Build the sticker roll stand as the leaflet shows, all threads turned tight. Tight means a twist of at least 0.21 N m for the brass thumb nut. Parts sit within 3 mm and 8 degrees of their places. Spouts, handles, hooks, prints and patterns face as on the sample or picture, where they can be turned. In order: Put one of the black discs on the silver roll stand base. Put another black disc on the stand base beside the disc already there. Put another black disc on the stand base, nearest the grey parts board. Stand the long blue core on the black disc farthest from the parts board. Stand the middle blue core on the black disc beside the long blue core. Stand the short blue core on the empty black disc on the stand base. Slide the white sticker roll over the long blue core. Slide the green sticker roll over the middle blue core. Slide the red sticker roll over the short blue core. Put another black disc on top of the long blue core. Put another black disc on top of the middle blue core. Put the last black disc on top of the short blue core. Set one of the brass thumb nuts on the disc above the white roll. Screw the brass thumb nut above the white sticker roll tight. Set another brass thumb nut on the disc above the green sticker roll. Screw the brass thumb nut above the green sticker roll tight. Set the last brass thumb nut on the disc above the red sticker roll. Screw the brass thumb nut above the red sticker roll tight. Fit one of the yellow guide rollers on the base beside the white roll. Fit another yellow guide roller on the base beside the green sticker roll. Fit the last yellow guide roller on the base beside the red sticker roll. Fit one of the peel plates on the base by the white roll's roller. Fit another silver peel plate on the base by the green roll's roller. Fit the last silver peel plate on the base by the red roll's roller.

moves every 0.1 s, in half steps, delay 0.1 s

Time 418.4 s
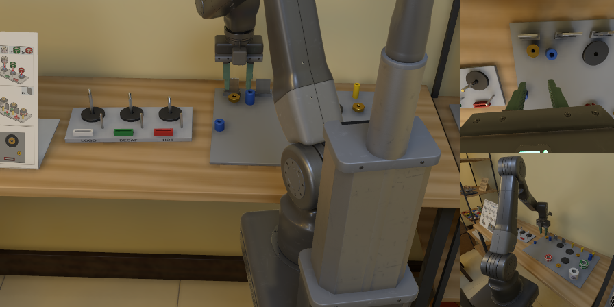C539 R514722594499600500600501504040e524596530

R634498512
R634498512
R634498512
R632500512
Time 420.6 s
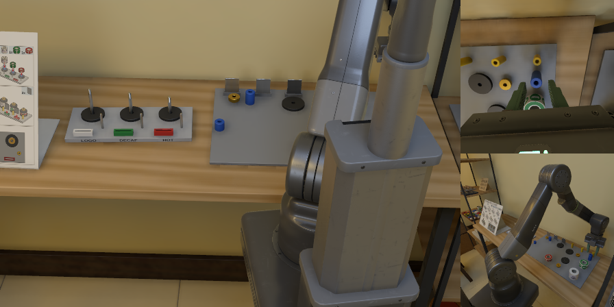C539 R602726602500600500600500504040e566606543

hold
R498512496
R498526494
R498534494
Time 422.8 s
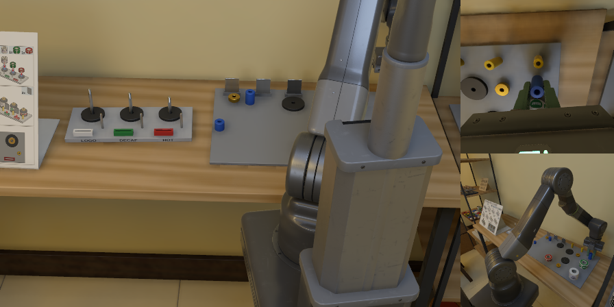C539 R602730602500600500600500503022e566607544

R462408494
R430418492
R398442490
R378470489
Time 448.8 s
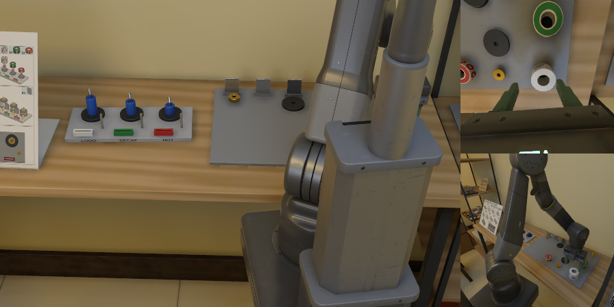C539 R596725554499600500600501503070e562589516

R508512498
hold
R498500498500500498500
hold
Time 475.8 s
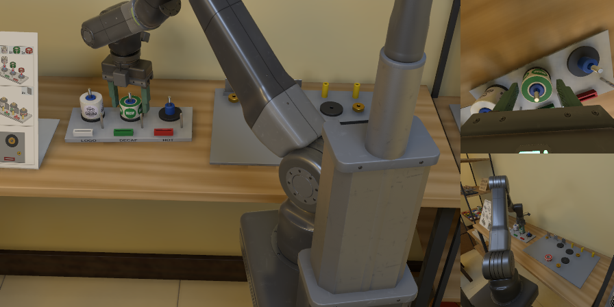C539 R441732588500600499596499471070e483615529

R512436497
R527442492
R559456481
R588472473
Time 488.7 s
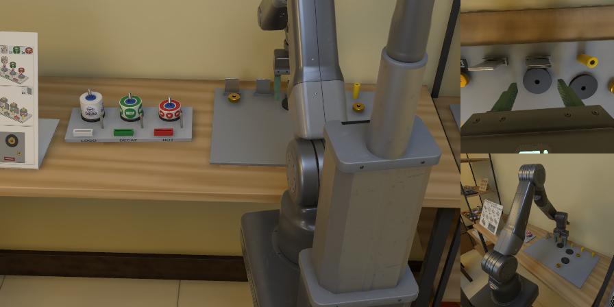C539 R542736603500600501600500503074e534605544

hold
hold
hold
R502510498500498500500
R502520496498498500500
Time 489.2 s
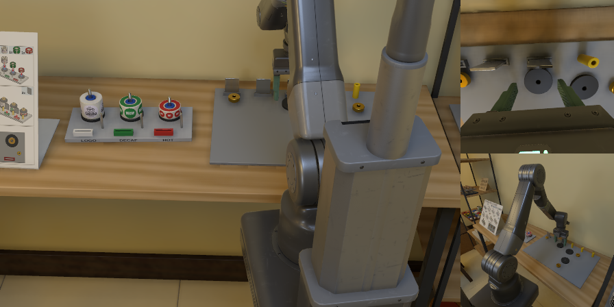C539 R542736603500600501600500503074e533606545

R502522496
R502518498
hold
R500502498
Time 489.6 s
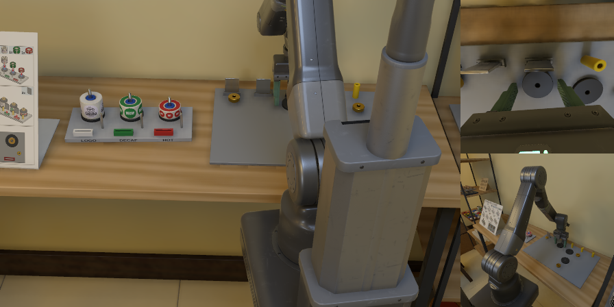C539 R542741603500600500600500504074e533608548

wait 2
R500498498500500500460
R500498498500500500460
R500500500500500500460
R500500500502500500460
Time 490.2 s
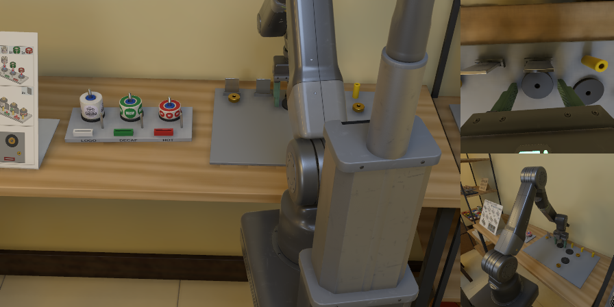C539 R542741603500600500600500504058e533608548

R500500498502500500490
R500500498500500500490
R500496498500500500490
R500490498
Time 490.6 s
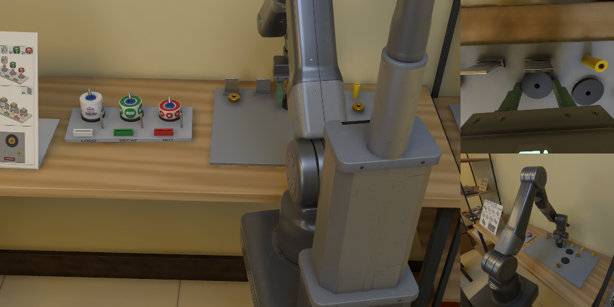C539 R542741603500600500600500504057e533608547

R500470498
R500442498
R490420497
R474410496
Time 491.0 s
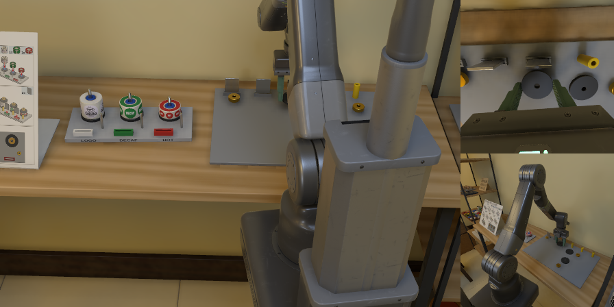C539 R542732603500600500600500504057e534602541

R446420493
R413442487
R385468483
R373486482
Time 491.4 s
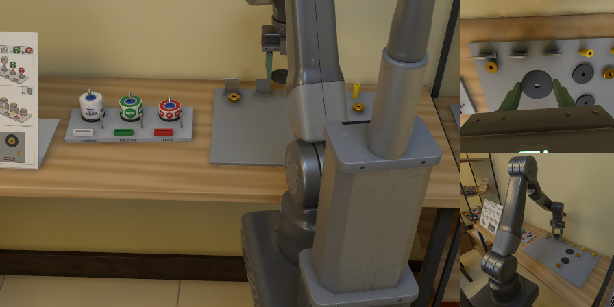C539 R528718601501600500600499504057e527597531

R369494482
R369498480
R371498480
R371500482
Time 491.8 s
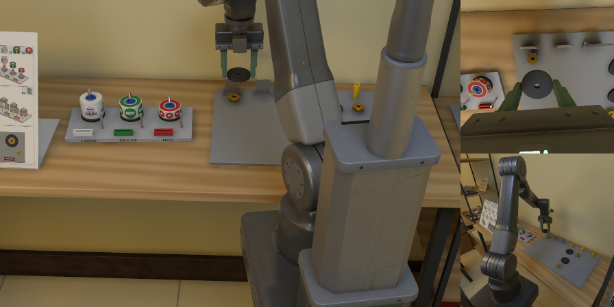C539 R500717597501600500600499504057e515598528

R371500482498500502500
R371500482
R371498482
R371498482
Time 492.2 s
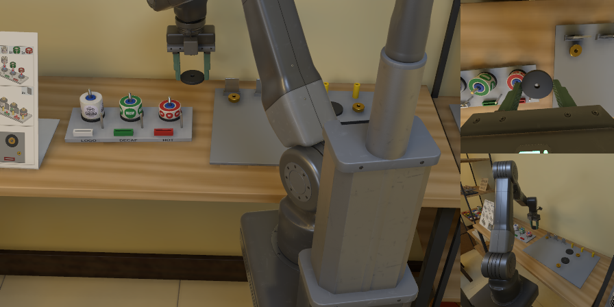C539 R472717594501600499600499504057e501603527

R371498482
R371498482
R373498480
R373498480
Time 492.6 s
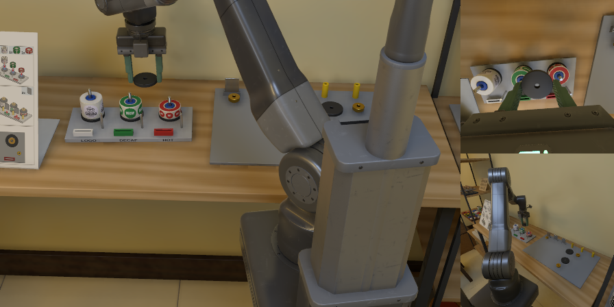C539 R444717590501600499600499504057e487610526

R385498483
R403498486
R432498490
R462498494
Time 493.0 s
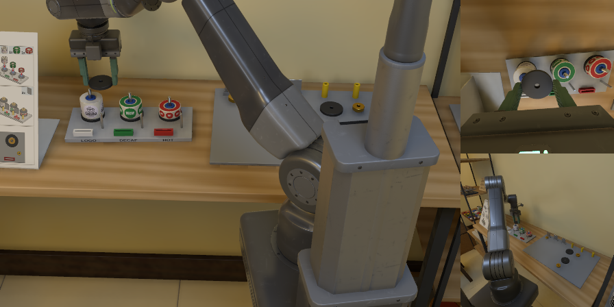C539 R421717587501600499600499504057e476619525

R486498497
hold
hold
R502498498
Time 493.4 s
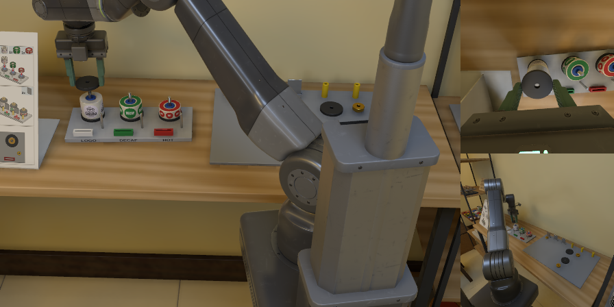C539 R417717587500600499600500504057e475620525

hold
hold
R504496498
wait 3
R504508500
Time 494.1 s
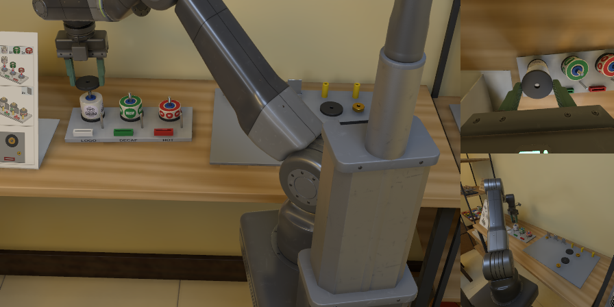C539 R417717587500600500600500504057e475620525

R504516500502500502500
R504520500
R504518500
R502522500
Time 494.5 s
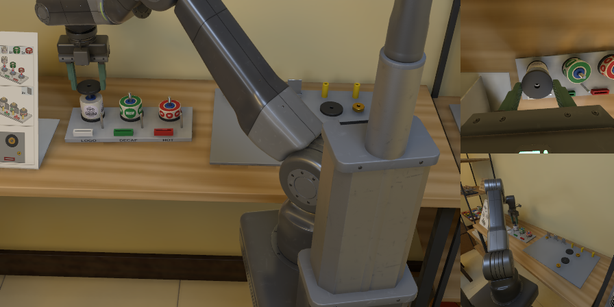C539 R418721587499600500600501504057e475621525

R502528498
R502524498
R502514498
R502506498
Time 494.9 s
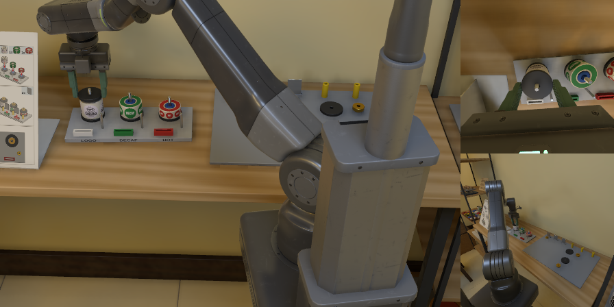C539 R418726587499600500600501504057e473623526

hold
hold
R502500498500500500517
hold
hold
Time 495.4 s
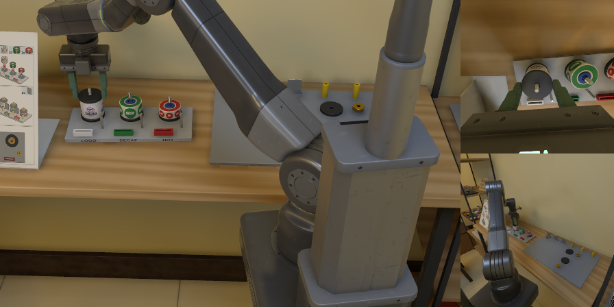C539 R418726587500600500600500504063e473623526

hold
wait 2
R502494498
R502490498
R504476498
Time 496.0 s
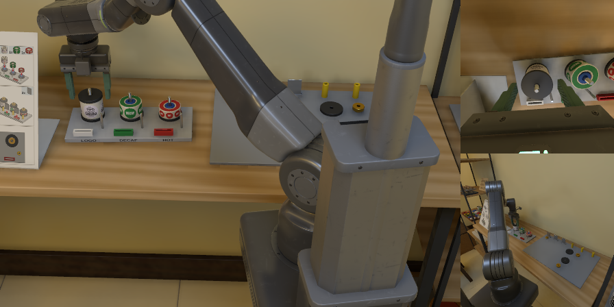C539 R418726587500600500600500504074e473623526

R508460498
R528454498
R558462493
R589472491
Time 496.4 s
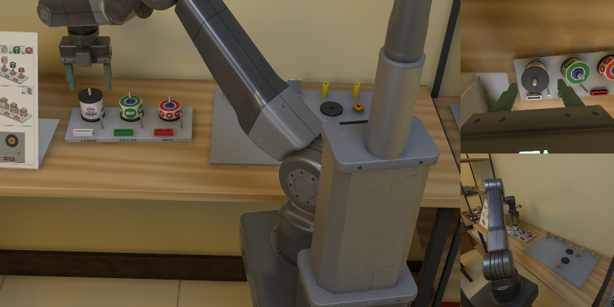C539 R422719587499600500600501504074e479616524

R611482489
R623492487
R627496485
R627498485
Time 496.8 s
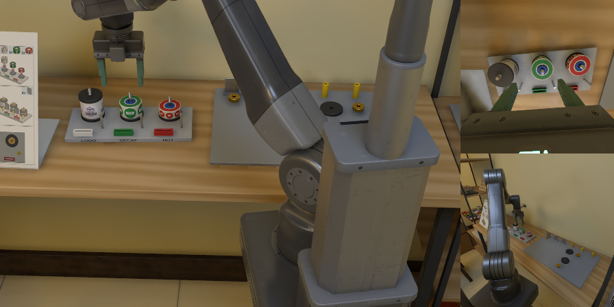C539 R445716585499600500600501504074e493604522

R627498487500500498500
R627498487
R627498487
R627498487
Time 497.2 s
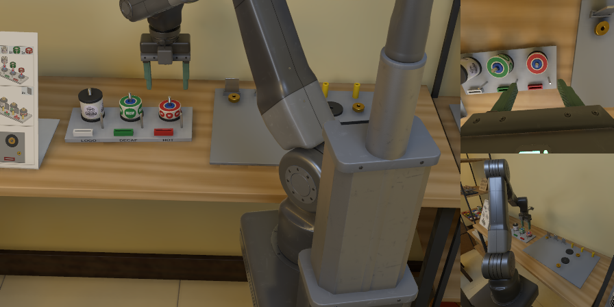C539 R472716582500600500600500504074e507596519

R625498487
R625498487
R627500487
R627500487
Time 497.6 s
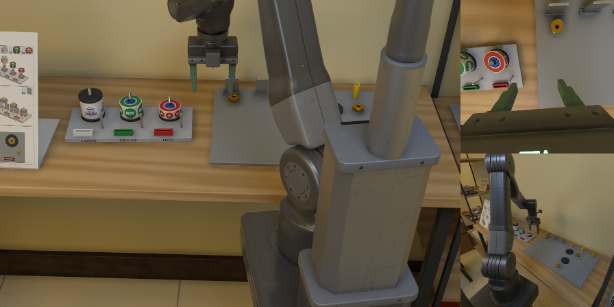C539 R498716580499600500600501504074e519591517

R625498487
R625498487
R625498487
R625498489
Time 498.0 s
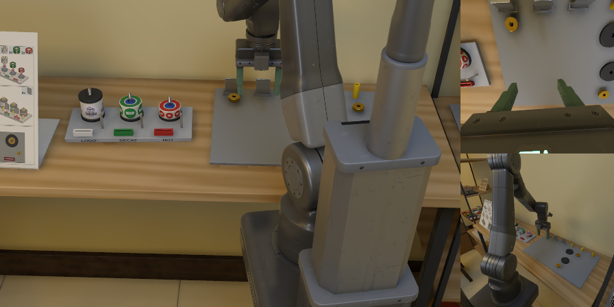C539 R525716577499600500600501504074e531588515

R627500487
R625506487
R623516489
R615534491
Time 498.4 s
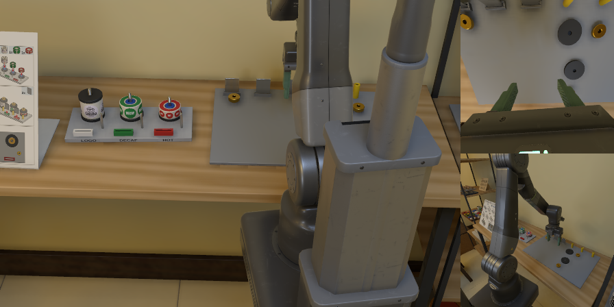C539 R551717575499600500600501504074e542588516

R601556492
R574572494
R542574498
R518560499
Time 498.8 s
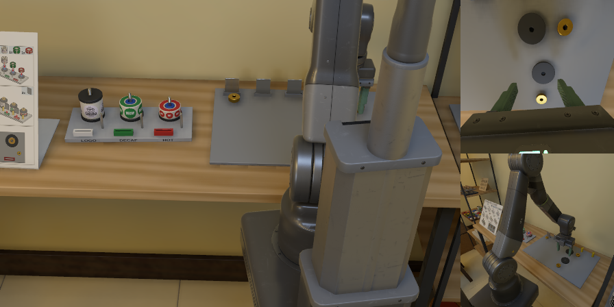C539 R570729573499600500600501504074e550594529

R506534498
R500514498502502498500
hold
hold
